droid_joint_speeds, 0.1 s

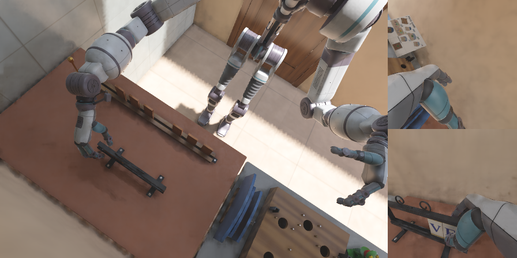R joints 47 40 -21 79 68 -55 14, 829 -341 129, 6 52 -85, 100 -1 7, 35, tips 22 30 153, 30 85 155, 6 85 155. L joints 19 20 33 134 58 -71 77, 582 365 433, 58 -81 -7, -79 -59 16, 119, tips 21 13 152, 30 -130 154, 6 -130 154. Torso joints 539. Base. Camera 911 -35 977, -38 -5 -92, -48 86 15

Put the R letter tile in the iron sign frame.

[0.00, 0.02, 0.02, -0.02, 0.03, -0.02, -0.03, 0.71, 0.000, 0.000, 0.000, 0.000, 0.000, 0.000, 0.000, 0.000, 0.000, 0.00, 0.00, 0.00, 0.00, 0.00, 0.00, 0.00, 0.00, 0.000, 0.000, 0.000, 0.000, 0.000, 0.000, 0.000, 0.000, 0.000, 0.001, 0.000, 0.000, 0.00]
